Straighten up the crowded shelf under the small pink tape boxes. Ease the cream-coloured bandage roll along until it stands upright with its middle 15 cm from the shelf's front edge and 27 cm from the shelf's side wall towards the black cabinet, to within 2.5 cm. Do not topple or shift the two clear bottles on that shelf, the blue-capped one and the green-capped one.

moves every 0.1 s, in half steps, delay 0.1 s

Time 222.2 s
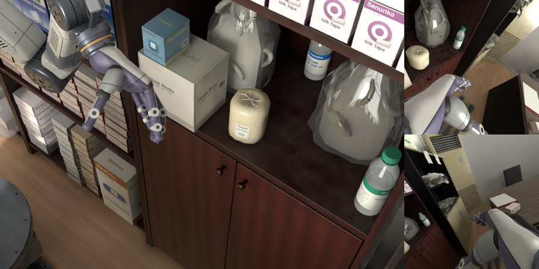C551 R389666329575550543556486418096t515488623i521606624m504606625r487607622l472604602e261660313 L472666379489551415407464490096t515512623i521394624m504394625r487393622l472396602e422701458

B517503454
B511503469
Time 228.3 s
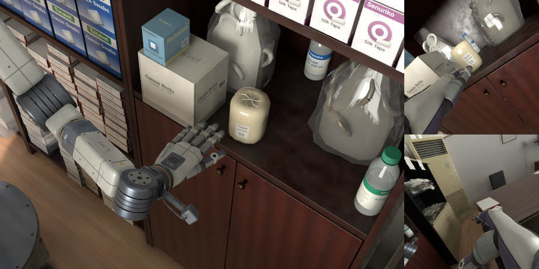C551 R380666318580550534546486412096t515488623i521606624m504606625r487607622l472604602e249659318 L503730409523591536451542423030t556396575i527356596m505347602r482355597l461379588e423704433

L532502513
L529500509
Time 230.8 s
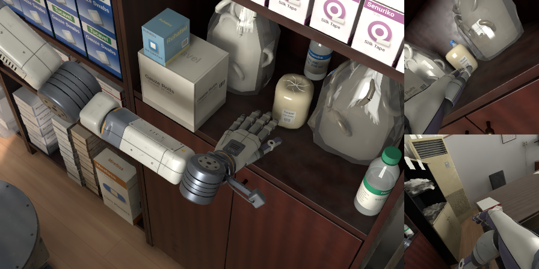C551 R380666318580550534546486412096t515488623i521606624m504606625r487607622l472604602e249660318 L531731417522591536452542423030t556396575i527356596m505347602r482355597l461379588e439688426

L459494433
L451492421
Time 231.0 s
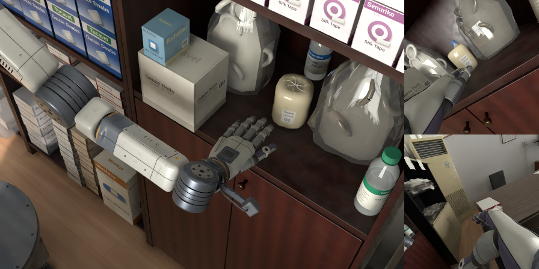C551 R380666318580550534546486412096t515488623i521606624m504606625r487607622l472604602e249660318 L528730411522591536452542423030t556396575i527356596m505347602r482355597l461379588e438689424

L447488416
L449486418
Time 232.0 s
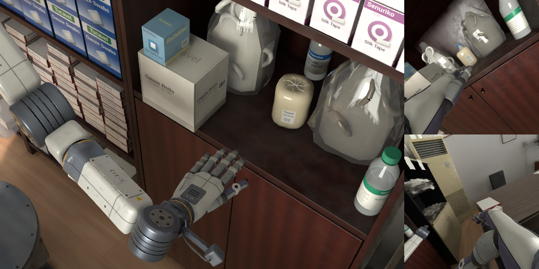C551 R380666318580550534546486412096t515488623i521606624m504606625r487607622l472604602e249660318 L512726387522591536452542423030t556396575i527356596m505347602r482355597l461379588e430685409

hold
L500500500
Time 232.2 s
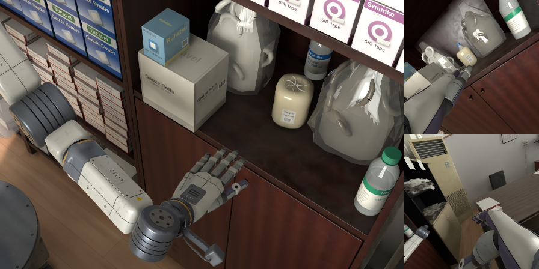C551 R380666318580550534546486412096t515488623i521606624m504606625r487607622l472604602e249660318 L512726387522591536452542423030t556396575i527356596m505347602r482355597l461379588e430686409

hold
hold
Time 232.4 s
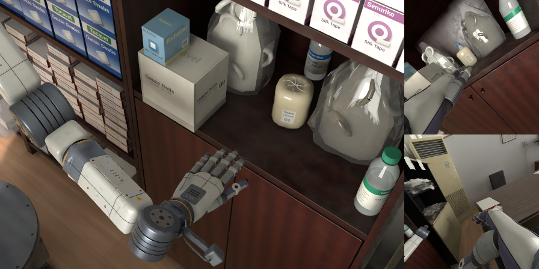C551 R380666318580550534546486412096t515488623i521606624m504606625r487607622l472604602e249660318 L512726387522591536452542423030t556396575i527356596m505347602r482355597l461379588e430686409

hold
hold
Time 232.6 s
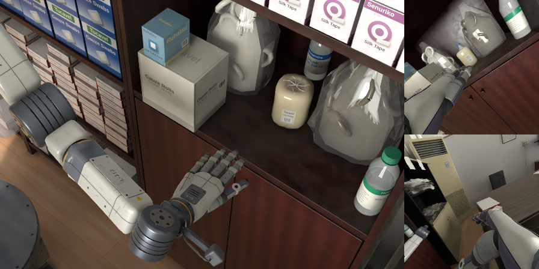C551 R380666318580550534546486412096t515488623i521606624m504606625r487607622l472604602e249660318 L512726387522591536452542423030t556396575i527356596m505347602r482355597l461379588e430686409

done
